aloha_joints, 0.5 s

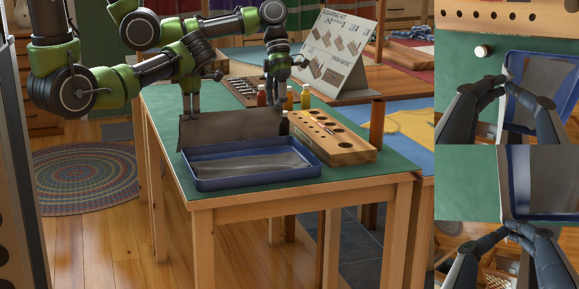R joints -39 -4 102 51 -68 116, 345 136 933, -4 31 -95, 10 -95 -31, 0, tips 0 -4 142, 12 6 144, -12 7 144. L joints -2 19 81 32 -93 102, 585 162 933, -1 14 -99, 11 -98 -14, 0, tips 0 5 142, 12 -8 144, -12 -8 145. Torso joints 748. Base. Camera 260 -1263 1389, 10 93 -36, 99 -12 -3
[-0.042, 0.325, 1.410, 0.550, -1.630, 1.782, 0.00, 0.000, 0.005, 0.142, 0.012, -0.008, 0.144, -0.012, -0.008, 0.145, -0.672, -0.070, 1.783, 0.883, -1.185, 2.023, 0.00, 0.000, -0.004, 0.142, 0.012, 0.006, 0.144, -0.012, 0.007, 0.144, 0.748, 0.000, 0.000, 0.000]

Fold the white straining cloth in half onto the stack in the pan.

[-0.101, 0.393, 1.279, 0.499, -1.558, 1.802, 0.00, 0.000, -0.013, 0.131, 0.012, 0.007, 0.137, -0.012, 0.009, 0.137, -0.589, -0.066, 1.741, 0.923, -1.227, 1.936, 0.00, 0.000, 0.013, 0.131, 0.012, -0.009, 0.137, -0.012, -0.009, 0.137, 0.748, 0.000, 0.000, 0.000]
